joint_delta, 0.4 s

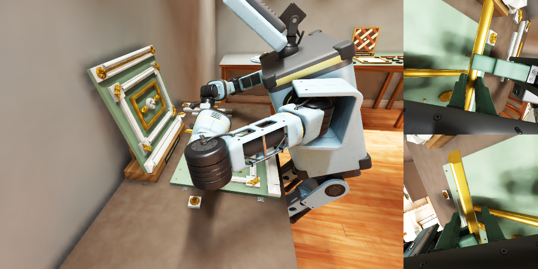R joints 81 33 -65 115 80 -60 71, 426 18 125, 0 73 -68, 0 -68 -73, 36. L joints 111 45 -102 134 -121 41 -76, 390 28 129, 22 -66 -72, 0 -74 68, 15. Torso joints 420. Base. Camera 244 796 623, 20 -81 -54, -98 -21 -5

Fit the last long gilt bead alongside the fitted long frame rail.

R506530520518530488491500 L500500500500500500500493 B500500500
